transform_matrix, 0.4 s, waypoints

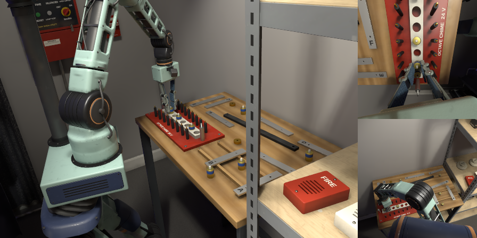R 330 346 57, 0 1 -100, -89 -45 -1, 20. Base. Camera 109 -840 577, 19 88 -44, 96 -25 -10
matrix: 0.447 -0.895 0.004 0.330 -0.895 -0.447 0.005 0.346 -0.003 -0.006 -1.000 0.057; gripper: 0.020
base: 0.000 0.000 0.000

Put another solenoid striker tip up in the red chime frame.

matrix: 0.447 -0.895 0.002 0.330 -0.895 -0.447 -0.004 0.347 0.004 0.000 -1.000 0.049; gripper: 0.031
